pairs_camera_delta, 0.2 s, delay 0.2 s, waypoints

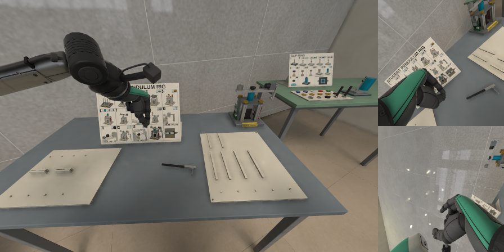R 351 66 108, -76 -42 -49, -3 -74 67, 28, tips 15 17 124, 15 76 125, 6 44 74, -10 40 66, -21 39 59. L -137 -11 404, 3 81 58, -9 58 -81, 0, tips 14 -42 123, 17 -50 124, 7 -45 62, -10 -43 55, -22 -42 51. Base. Head 6 21. Camera 1209, -2 -82 -57

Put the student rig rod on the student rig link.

R: position x=+2 y=+0 z=+0 rotation rx=+0.0 ry=-0.1 rz=+0.1 grip=-1 thumb thumb_x=+0 thumb_y=+0 thumb_z=+0 index index_x=+0 index_y=+0 index_z=+0 middle middle_x=+0 middle_y=+0 middle_z=+0 ring ring_x=+0 ring_y=+0 ring_z=+0 little little_x=+0 little_y=+0 little_z=+0 | L: position x=+2 y=-1 z=+0 rotation rx=+0.0 ry=-0.1 rz=+0.1 thumb thumb_x=+4 thumb_y=-23 thumb_z=-11 index index_x=+5 index_y=+23 index_z=-13 middle middle_x=+0 middle_y=+0 middle_z=+0 ring ring_x=+0 ring_y=+0 ring_z=+0 little little_x=+1 little_y=+1 little_z=+1 | base forward=-11 left=+40 turn_left=+0.0
